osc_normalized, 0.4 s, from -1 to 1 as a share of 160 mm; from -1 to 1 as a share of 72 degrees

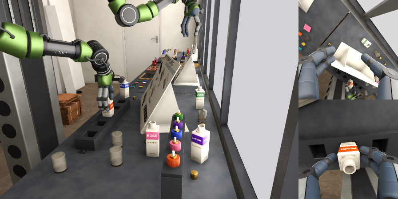R 216 61 84, 0 -2 -100, 1 -100 2, 51, tips 0 -35 146, 12 33 146, -12 34 146. L 558 439 364, 0 0 -100, 64 -77 0, 57, tips 0 38 145, 12 -36 147, -12 -36 147. Base. Camera 550 -711 377, -18 93 -32, 98 18 -2

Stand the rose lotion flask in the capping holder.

[0.251, -0.097, 0.376, 0.039, -0.001, 0.004, 0.09, 0.000, -0.019, 0.000, 0.000, 0.023, 0.000, 0.000, 0.015, 0.000, 0.000, 0.000, 0.000, 0.000, 0.000, 0.000, 0.09, 0.000, 0.000, 0.000, 0.000, 0.000, 0.000, 0.000, 0.000, 0.000, 0.000, 0.000, 0.000]
